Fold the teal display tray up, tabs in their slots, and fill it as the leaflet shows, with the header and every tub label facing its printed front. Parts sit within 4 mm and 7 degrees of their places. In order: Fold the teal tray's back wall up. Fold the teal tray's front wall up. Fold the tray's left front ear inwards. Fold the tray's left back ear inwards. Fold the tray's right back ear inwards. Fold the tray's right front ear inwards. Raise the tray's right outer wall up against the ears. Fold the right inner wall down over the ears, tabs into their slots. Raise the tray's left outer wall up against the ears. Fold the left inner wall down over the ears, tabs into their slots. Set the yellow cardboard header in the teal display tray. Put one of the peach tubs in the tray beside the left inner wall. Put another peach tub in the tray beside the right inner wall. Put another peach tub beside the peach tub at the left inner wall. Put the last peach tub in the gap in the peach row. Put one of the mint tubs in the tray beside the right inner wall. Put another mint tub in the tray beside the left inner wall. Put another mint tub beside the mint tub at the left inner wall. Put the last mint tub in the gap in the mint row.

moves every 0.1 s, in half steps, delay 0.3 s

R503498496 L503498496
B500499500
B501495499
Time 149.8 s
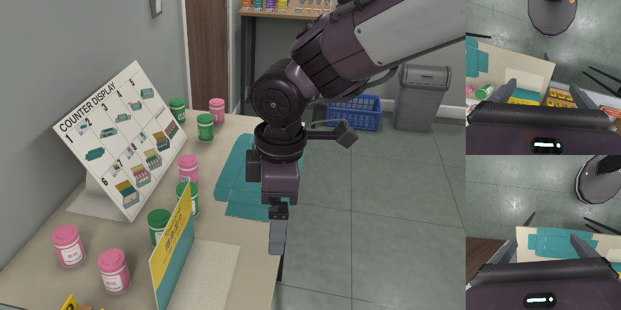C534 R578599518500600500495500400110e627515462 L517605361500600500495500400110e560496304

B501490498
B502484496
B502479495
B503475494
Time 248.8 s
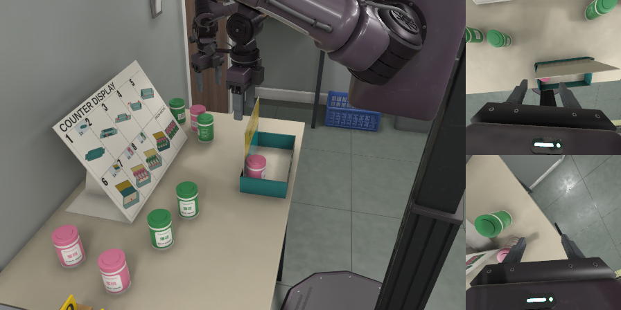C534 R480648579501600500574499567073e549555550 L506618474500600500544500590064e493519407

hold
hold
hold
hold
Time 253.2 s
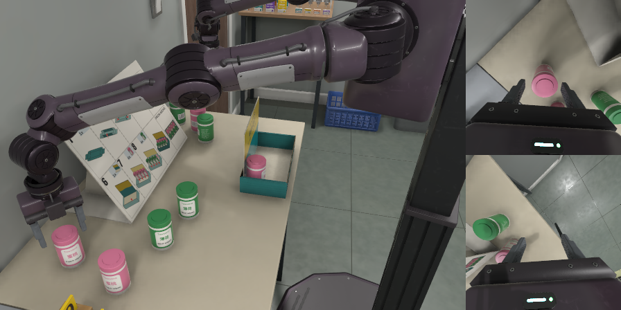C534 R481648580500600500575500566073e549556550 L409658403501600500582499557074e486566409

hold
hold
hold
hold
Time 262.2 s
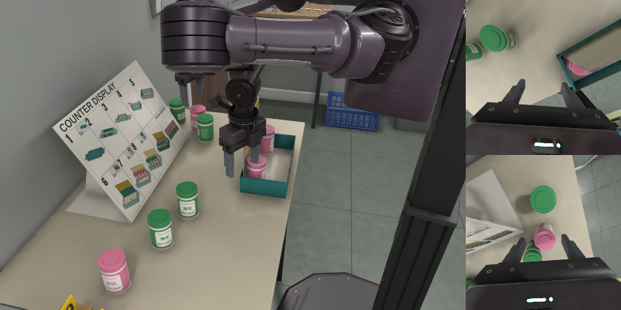C534 R467647550500600501552500586073e541556533 L503644443500600501577499564074e493543377

L413506427498530501500
L410506426500530500500
L408504427501532502500
L408502427499532503500
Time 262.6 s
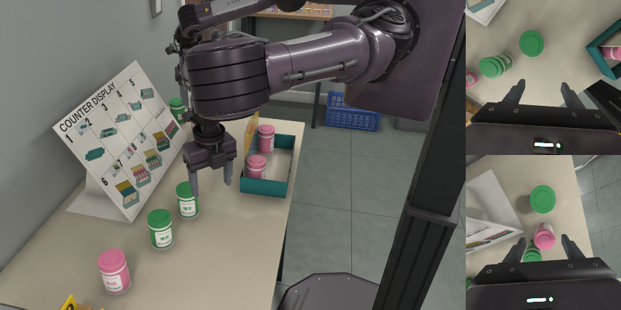C534 R467648551500600500552500585073e541556533 L484646425501600500589500545074e503547361

R507498501 L411502428498530501500
L412502430498530501500
L412502430499530503500
L418500433501528502500
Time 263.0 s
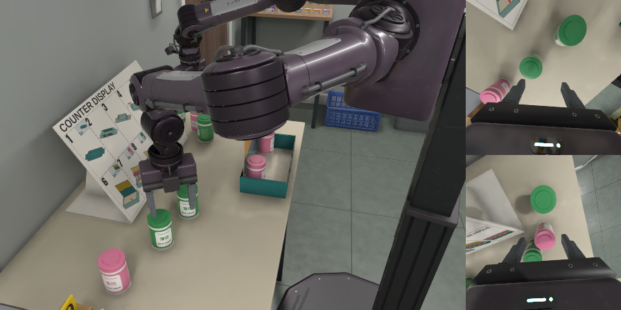C534 R467648551500600500552500586073e541556533 L463647409501600500597499523074e507549357

L431500440500524500500
L448500454498518501500
L466498468499514503500
L483496484
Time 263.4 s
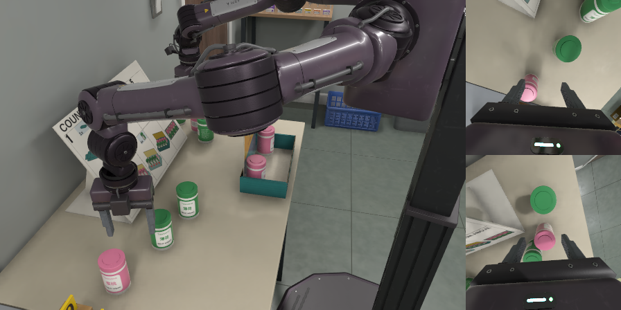C534 R467648551500600500552500586073e541557533 L445648394501600501600499503074e504548360

L497496495
hold
hold
hold
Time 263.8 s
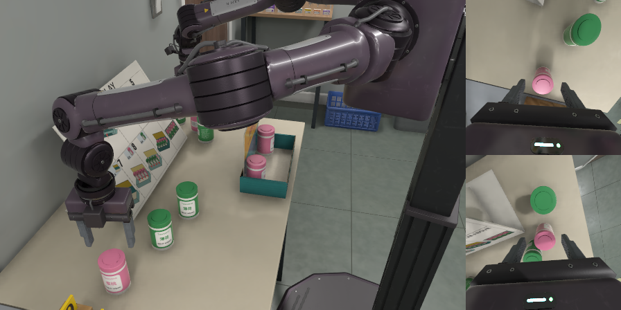C534 R467648551500600500552500586073e541556533 L440648390500600500600500496074e502548362

hold
R511498499 L504498503
R513496500 L504498505
R513496500 L506496504
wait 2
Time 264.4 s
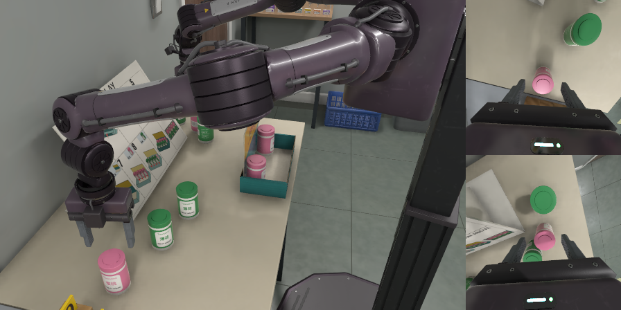C534 R467648550500600501552500586073e541556534 L439648390500600500600500497074e502548362

L503498501
R509500500
R520514495499502498500
R531530487
R528540489500502500500
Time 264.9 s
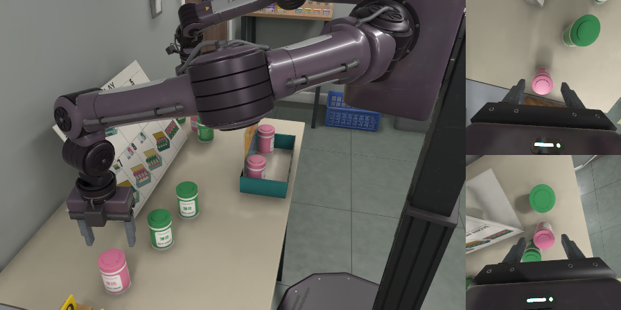C534 R468647551500600501552500586073e541555534 L440648390500600500600500497074e502548362

R514540497501502502473
R506530499
R505516497
R506506499
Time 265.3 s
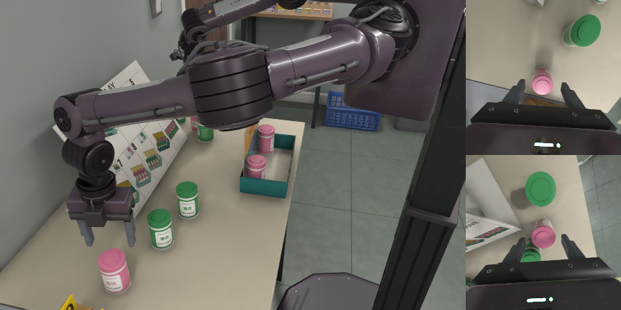C534 R472655549500600500553500585073e543558538 L440648390500600500600500497074e502548362

hold
hold
R507500501498500501493
R506500499500500500504
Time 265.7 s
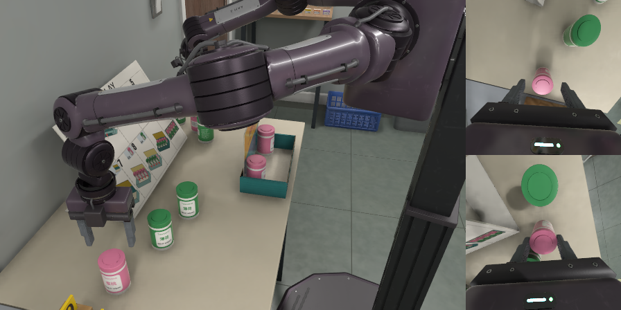C534 R471658549500600501553500585053e543560537 L440648390500600500600500497074e502548362

hold
hold
hold
R507486501
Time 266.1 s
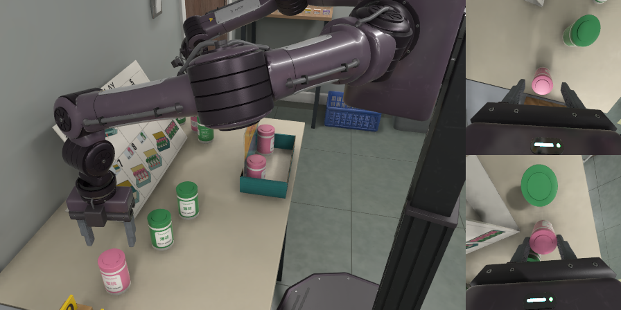C534 R471658549500600501553500585053e542560536 L440648390500600500600500497074e502548362

R507470501
R507450501
R516438501497504499500
R546448507499520498500
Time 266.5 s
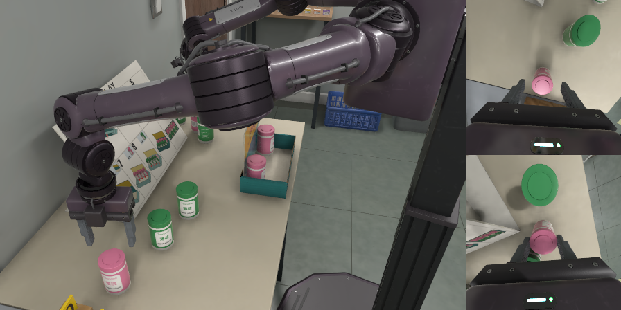C534 R471656549500600501553500585053e543557538 L440648390500600500600500497074e502548362

R580466512500536500500e557472593
R599472511498546501500 Le492500511
R610468506498554501500
R615466497500558500500
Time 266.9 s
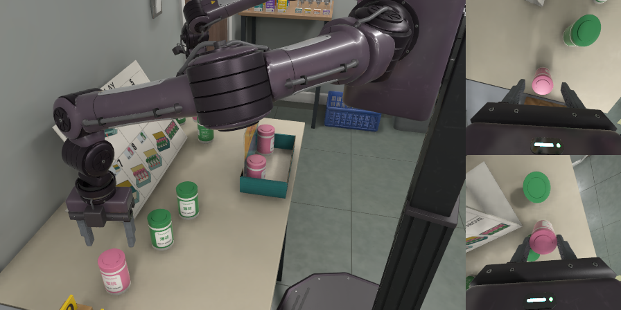C534 R477646549500600501562499579053e551548552 L440648390500600500600500497074e503549361

R615470486499558498500e578486560
R610470470499556498500e567474541
R609472458499556498500e560478531
R602476445499558498500e548474521
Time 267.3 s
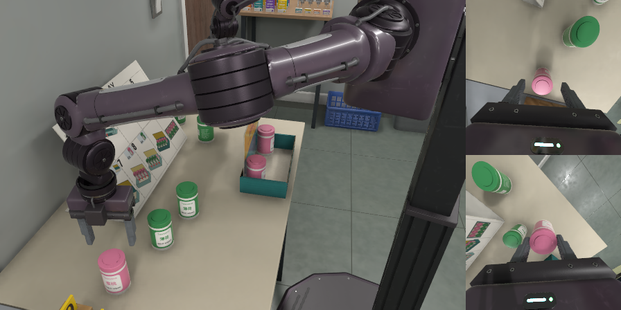C534 R501639550499600500588501548053e571543571 L440648391500600500600500497074e502549362

R594480432499558498500e529478510
R580482418499558498500e505474496
R567486405496558497500e482480486
R550490393496558497500e455484473
